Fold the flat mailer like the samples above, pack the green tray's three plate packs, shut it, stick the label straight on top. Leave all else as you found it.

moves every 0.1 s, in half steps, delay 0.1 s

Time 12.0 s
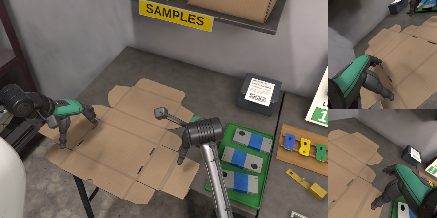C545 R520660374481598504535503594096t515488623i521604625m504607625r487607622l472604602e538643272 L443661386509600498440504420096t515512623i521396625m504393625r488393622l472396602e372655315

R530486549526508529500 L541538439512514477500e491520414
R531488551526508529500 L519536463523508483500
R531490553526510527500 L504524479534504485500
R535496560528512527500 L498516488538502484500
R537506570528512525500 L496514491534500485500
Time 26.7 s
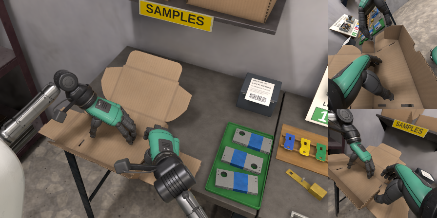C545 R493654364469588536508465593062t514508624i521584625m504584625r488585622l472587609e552637254 L465668388502600501401502513096t515512623i521395624m504393625r488393622l472396602e388646335

R447504513492476500500
R462506506494482499500t502502501
Rt502502501
hold
Rt502501500
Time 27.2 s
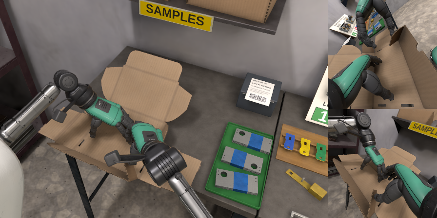C545 R482655366466591525491471595059t514510625i521584625m504584625r488585622l472587609e550636263 L465668388502600501401502513096t515512623i521395624m504393625r488393622l472396602e388646335

R500502502 Lm501504502
R502500502
R520494486504490497500
R544486465509474494500
R563480450511466492500t501499500
R569480447513464491500t500499500
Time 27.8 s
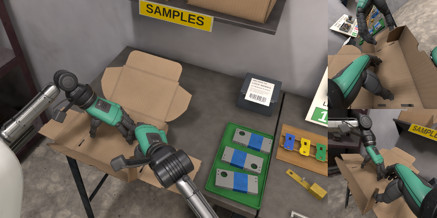C545 R486654363465591524483468593058t516511625i521584625m504584625r488585622l472587609e554632259 L465668388502600501401502513096t515512623i521395624m504393625r488393622l472396602e388646335

R571490449517466494500t499499500
R574502454522470500500
R580516461527476503500t499499500
R580526470529482504500e494506428
R580534474530486508500e474544434
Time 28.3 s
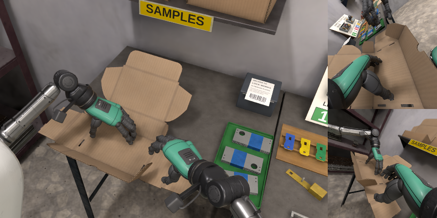C545 R504652351461587530458454579059t515510625i521584625m504584625r488585622l472587609e564617240 L465668388502600501401502513096t515512623i521395624m504393625r488393622l472396602e388646335

R582542471533484510500e460568443
R565556479530486508500e454574464
R532576498521492504500 Lm502504501
R494580520509496502500
R468566535
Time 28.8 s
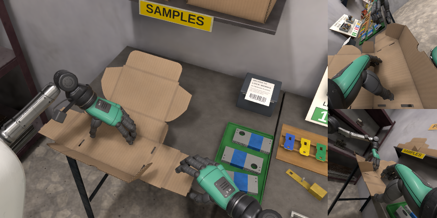C545 R520663346452575546454434560060t515509625i521584625m504584625r488585622l472587609e555632229 L465668388502600501401502513096t515512623i521395624m504394625r488393622l472396602e388646335

R464526534 Lm502504502
R478478521
R490440510
R489422508e529464502
R479416517e529462512
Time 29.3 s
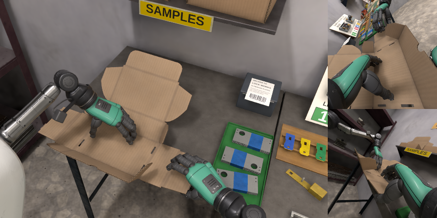C545 R514666352452574546454433559060t515509625i521584625m504584625r488585622l472587609e553637235 L465668388502600501401502513096t515512623i521395624m504393625r488393622l472396602e388646335

R466416525e525466523
R452422534e518476537 Lm502504503
R441432541e514484550
R430448547502500502500t500502499e506492560
R423468552t500503499
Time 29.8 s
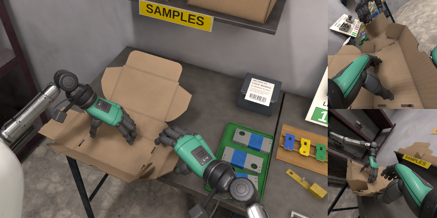C545 R504646358452575546454434559062t515507625i521584625m504584625r488585622l472587609e558629242 L465668388502600501401502513096t515512623i521395624m504394625r488393622l472396602e388646335

R419488553
R419506551t500503500
R421518545
R428526539t501502501
R464518522497500496500
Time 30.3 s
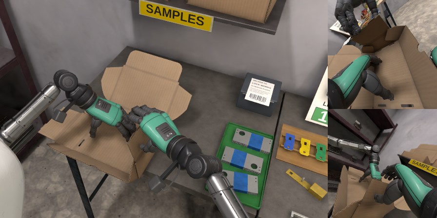C545 R484643370451574546454433558060t515509624i521584625m504584625r488585622l472587609e555631259 L465668388502600501401502513096t515512623i521395624m504394626r488393622l472396602e388646335

R516496497492498491500e515474503 Lm502504501
R561480479487496486500t501504500
R580478472484496483500
R580476472482496481500
R574468475482494479500t500501500
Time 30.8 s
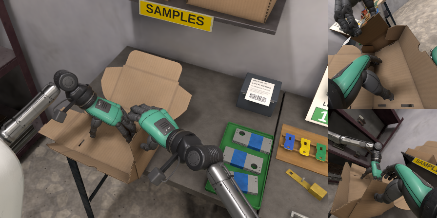C545 R489643368458582539447443562058t515511624i521584625m504584625r488585622l472587609e558625260 L465668388502600501401502513096t515512623i521395624m504393625r488393622l472396602e388646335

R554452483479494478500t500499500
R524432497479494478500t500498500
R501436506484496481500
R495464507
hold
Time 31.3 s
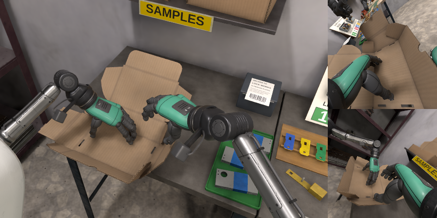C545 R500630365472593524435464567059t515510624i521584625m504584625r488585622l472587609e562614264 L465668388502600501401502513096t515512623i521395624m504393625r488393622l472396602e388646335

hold
hold
hold
R500500502498500500500
R500500500 Lm502505503
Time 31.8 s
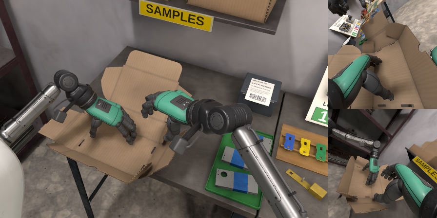C545 R499629365474594523435465567059t515510624i521584625m504584625r488585622l472587609e562613265 L465668388502600501401502513096t515512623i521395624m504393625r488393622l472396602e388646335

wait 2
R500500502
hold
Lm501505502
hold
R495502507500498498500 L493512497
R468508523492498489500 L482480504496496509500
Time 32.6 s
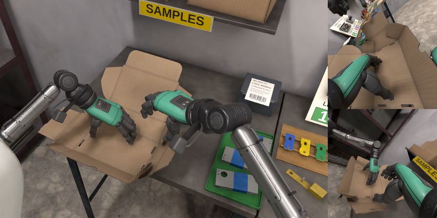C545 R499629364474594522435466568059t515510624i521584625m504584625r488585622l472587609e562613265 L465668388502600501401502513096t515512623i521395624m504394626r488393622l472396602e388646335

R441516541484496481500 L466444511492488510500
R428526547479494476500e457478601 L442424524489478506500m501502500
R433538542481494475500 L420432530487470505500m499497498
R451556530485496478500 L411444532484466503500m499496498e467486509
R467570521489498484500 L413448534484464503500e469486506
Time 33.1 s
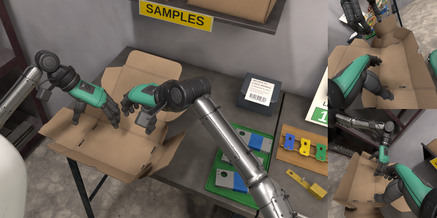C545 R486636373490599508428487568060t515510624i521584625m504584625r488585622l472587609e554610283 L452655392498600493400498497096t515512623i521395624m505396626r488393622l472396602e384643338

R484580513492500489500 L416460537484464501500
R492584510494500493500 L415474544484464501500
R493586507494498493500 L416490548485466499500
R493584507494498493500 L418500549485466499500
R493582507494498493500 L425508552485466499500
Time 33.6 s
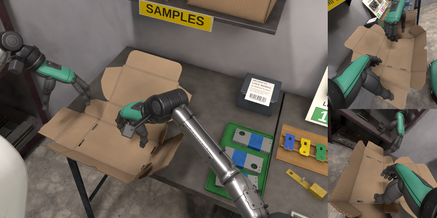C545 R483656376498600500426499567060t515510624i521584625m504584625r488585622l472587609e547614290 L431647402504598480406497467096t515512623i521395624m504394625r488393622l472396602e376639340

R495574507497500495500 L436514558485466499500
R498562502499500496500e488514502 L463528567485466497500
R500546500 L495544575487470495500
R502526500 L526554578489474494500
L539556572491480496500
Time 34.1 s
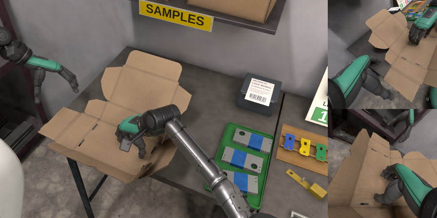C545 R482669377501600500426501567058t515510624i521583625m504582625r488585622l472587609e543619291 L421653417515594469418494442096t515512623i521395624m504394625r488393622l472396602e375634343

Rt500499500m500503500 L530538549495488497500
L515518522
Ri499502501m500503501
Ri499503501m500503501
hold
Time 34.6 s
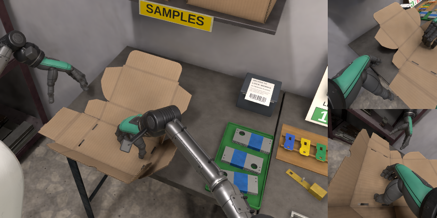C545 R482669377500600500426500567059t515510624i521583625m504584625r488585622l472587609e543619291 L426659425520592467423494437096t515512623i521395624m504394625r488393622l472396602e383631348

hold
Ri499504500
Rt499499501 L502504508
hold
Ri499504500
Rt499498500i500505500
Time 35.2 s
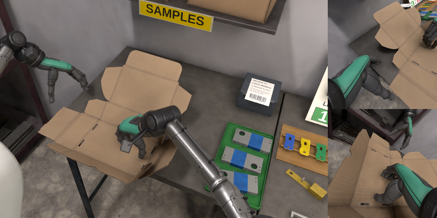C545 R482669377501600500426500567059t515510625i521583625m504584625r488585622l472587609e543619291 L426660426519592467423494437096t515512623i521395624m504394625r488393622l472396602e383630348

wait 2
Rt499497500
Ri499506500
L525518491
Rm501502501 L558540472502498498500
L558542452504498497500
